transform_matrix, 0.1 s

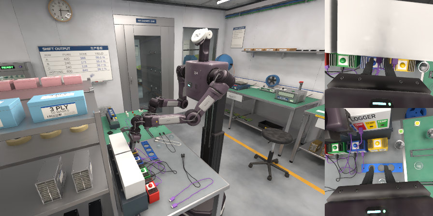R 473 -119 204, 40 8 -91, 2 -100 -8, 30. L 631 5 145, 26 0 -96, 0 -100 0, 30. Base. Camera 818 905 790, -40 -84 -36, -90 44 -2
right matrix: 0.915 0.024 0.403 0.473 -0.009 -0.997 0.079 -0.119 0.404 -0.076 -0.912 0.204; gripper: 0.030
left matrix: 0.964 0.001 0.264 0.631 0.000 -1.000 0.002 0.005 0.264 -0.002 -0.964 0.145; gripper: 0.030
base: 0.000 0.000 0.000

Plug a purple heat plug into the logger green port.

left matrix: 0.965 0.002 0.262 0.629 0.001 -1.000 0.004 0.005 0.262 -0.003 -0.965 0.145; gripper: 0.032
